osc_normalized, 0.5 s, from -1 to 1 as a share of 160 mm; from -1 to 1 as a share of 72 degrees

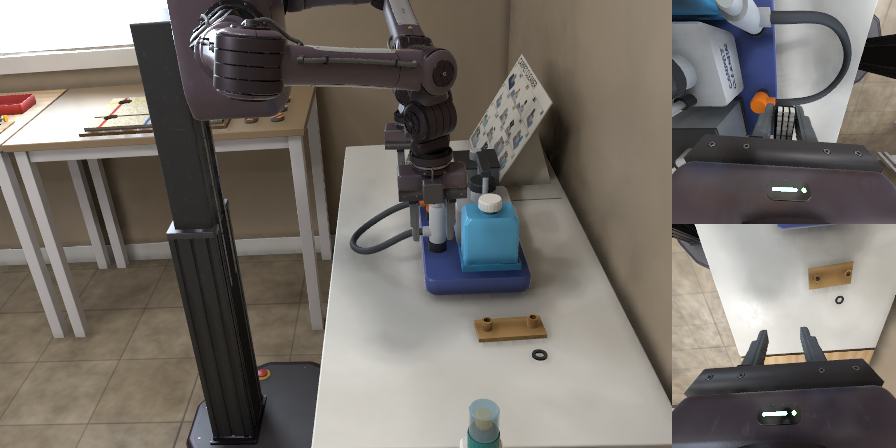R 417 -376 266, 0 0 -100, 100 1 0, 46. L 392 50 173, 0 0 -100, -100 9 0, 29. Base. Camera 365 -1418 872, -9 87 -49, 99 6 -8

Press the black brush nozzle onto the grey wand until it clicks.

[0.000, 0.000, 0.000, 0.000, 0.000, 0.000, 0.17, 0.266, -0.584, 0.275, -0.001, -0.004, 0.063, 0.68, 0.000, 0.000, 0.000]
